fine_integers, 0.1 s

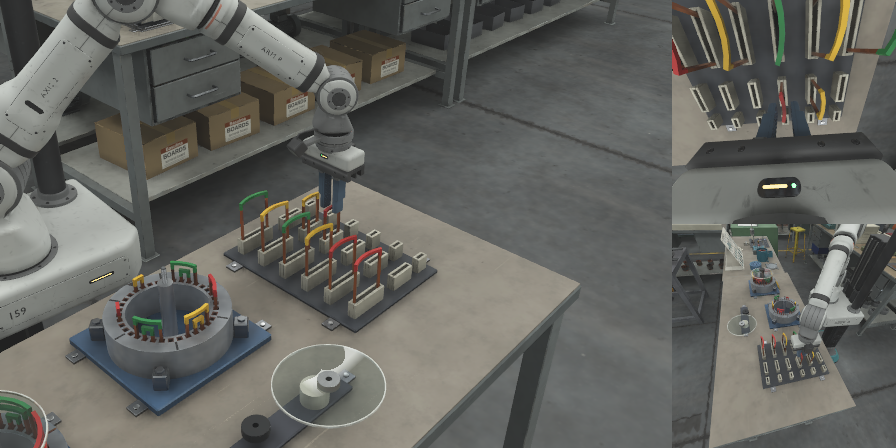R 379 487 957, 0 0 -100, -100 -10 0, 19. Camera 1246 -345 1675, -60 59 -54, 68 73 3
37854,48680,95745,-23264,21106,-34,1896

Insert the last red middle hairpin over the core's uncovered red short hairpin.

37862,48688,95469,-23249,21096,-29,0
